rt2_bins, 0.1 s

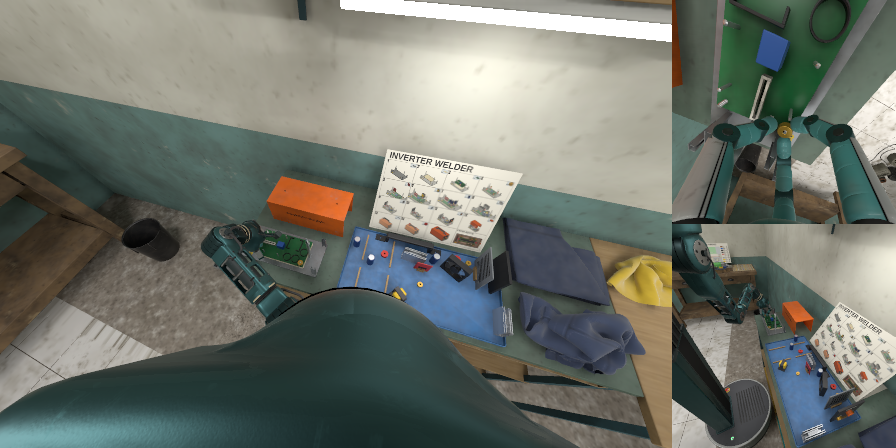R 393 361 40, 11 11 -99, -97 24 -8, 19, tips 0 -18 153, 16 9 152, -15 9 153. Base. Camera 98 14 764, 53 10 -84, 19 -98 0

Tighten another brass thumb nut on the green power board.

0 128 128 128 128 128 154 216 128 128 128 128 128 128 127 128 128 128 128 128
